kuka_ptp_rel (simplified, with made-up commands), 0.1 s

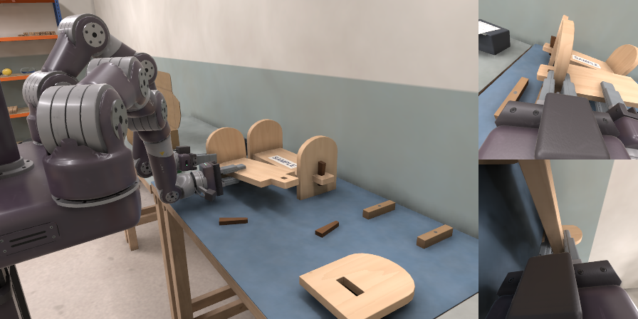R joints -56 78 30 55 65 -84 -112, 516 120 74, 99 -15 2, -1 10 99, 22. L joints 17 38 75 79 -17 -95 5, 483 251 93, 99 -1 -12, 1 -99 14, 18. Torso joints 760. Base. Camera -19 -760 476, 49 81 -33, 85 -53 -5

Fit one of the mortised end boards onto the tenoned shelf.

R: PTP_REL {A1 0.02, A2 0.52, A3 -0.19, A4 -0.42, A5 0.00, A6 0.05, A7 -0.08}
R: GRIP(0.0)
L: PTP_REL {A1 0.01, A2 0.54, A3 -0.04, A4 -0.48, A5 -0.01, A6 -0.01, A7 -0.01}
L: GRIP(0.0)
